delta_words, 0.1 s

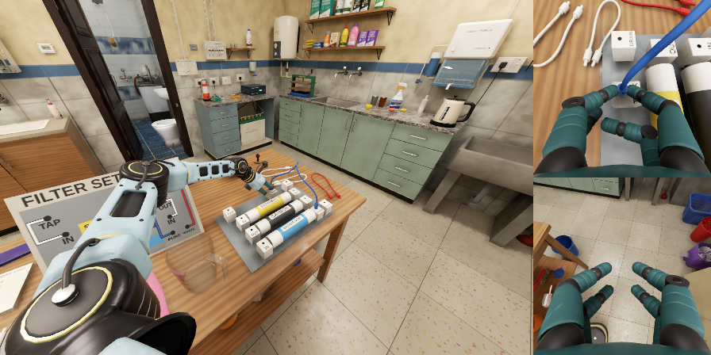R 594 256 71, 41 74 53, 79 0 -61, 26, tips 18 -21 131, 19 21 131, -19 21 131, -19 -20 131. L 4 509 642, 53 77 36, 57 -1 -82, 8, tips 19 12 130, 19 -12 129, -19 -37 131, -19 -19 108. Base. Head 37 34. Camera 568, 0 57 82, 100 0 0

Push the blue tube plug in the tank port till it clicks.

R right 0i500500500m500500500r500499500 L up 1 tipaway 0 close 8t500486492i500525484m500500500r500499497 B500500500 E499500
